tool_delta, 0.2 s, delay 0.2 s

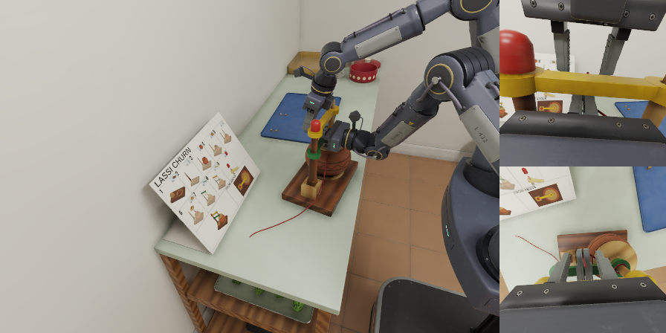R 152 504 831, -22 97 14, 53 0 85, 45. L 151 530 832, -85 0 53, 53 0 85, 2. Base. Camera 781, -6 63 78, 100 9 0

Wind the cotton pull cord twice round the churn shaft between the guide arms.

R500500500500500500455 L500500500500500500498 B500500500
